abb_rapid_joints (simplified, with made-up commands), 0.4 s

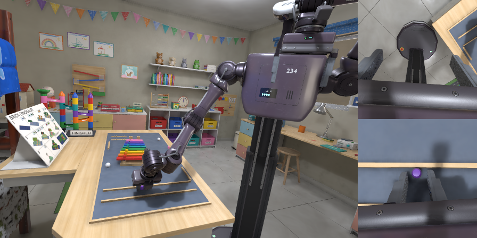R joints 13 26 -22 67 47 -102 92, 410 -453 26, -35 -42 -84, -76 65 0, 30. L joints 164 13 -124 110 -50 63 -172, 374 26 522, 0 0 -100, 0 -100 0, 110. Torso joints 832. Base. Camera 974 -55 484, -89 -41 -20, -43 90 10
T_ROB_R: MoveAbsJ [13.3,26.3,-21.6,66.8,47.5,-101.8,91.8], v10, fine, tool0;
T_ROB_R: g_MoveTo 30.5;
T_ROB_L: MoveAbsJ [163.8,13.0,-124.1,109.9,-49.9,62.5,-172.2], v10, fine, tool0;
T_ROB_L: g_MoveTo 110.0;
Set_torso [831.8];
Set_base [0.0,0.0,0.0];

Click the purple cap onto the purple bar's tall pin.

T_ROB_R: MoveAbsJ [13.3,26.5,-21.7,67.1,47.5,-102.0,91.7], v10, fine, tool0;
T_ROB_R: g_MoveTo 0.5;
